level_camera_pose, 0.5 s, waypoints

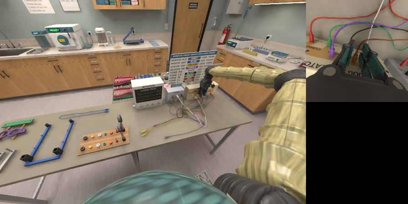R 478 608 804, 0 100 2, -97 0 -25, 23. Base. Head -16 42. Camera 1515, 0 67 74, 100 0 0
R619652451500600502403500475023 B500500500 E500500

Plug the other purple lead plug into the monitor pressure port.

R619643442500600502404500471058 E501500
